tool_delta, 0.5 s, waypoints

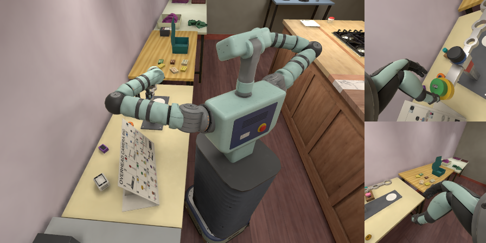R 255 541 1103, -56 82 -13, -23 0 97, 55, tips 13 6 104, 17 73 106, 4 73 106. L -231 704 910, -2 100 -7, 93 -1 -38, 59, tips 13 -3 105, 18 -75 105, 3 -75 106. Base. Camera 1762, -1 70 71, 100 1 0

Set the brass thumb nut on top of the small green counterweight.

R500500500500500500499t500499501i500500500m500500500 L499501489500500500501t500500500i500500500m500500500 B500500500
